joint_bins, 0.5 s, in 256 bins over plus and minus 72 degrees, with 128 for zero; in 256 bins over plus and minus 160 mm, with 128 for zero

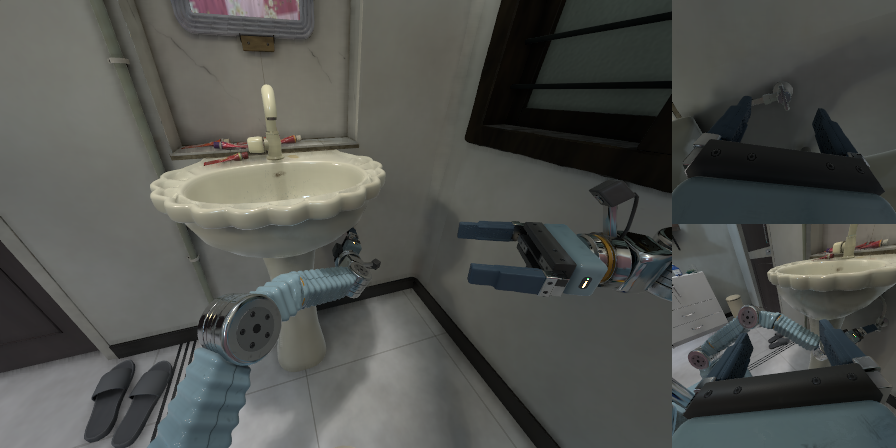R joints 2 -39 -26 113 49 85 90, 262 -297 776, 55 83 -11, 83 -55 4, 94. L joints -36 66 15 70 44 -54 4, 695 -243 525, 98 -18 -8, 0 44 -90, 87. Torso joints 52. Camera 58 -27 980, 83 -24 -51, -28 -96 0

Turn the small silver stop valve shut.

128 128 128 128 128 128 128 255 122 115 131 159 130 108 139 255 128
